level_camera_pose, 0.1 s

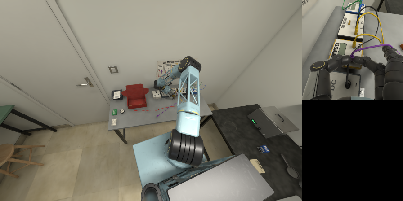R 270 964 852, 73 66 19, 27 -1 -96, 3, tips 0 -16 159, 30 94 177, 0 11 161, -30 94 177. Camera 1025, 0 80 60, 100 0 0
R567741463573566519527499404003t500500500i500500500m500500500r500500500

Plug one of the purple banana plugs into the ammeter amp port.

R568744463573566519527498404000t500519488i500501499m500472480r500501499
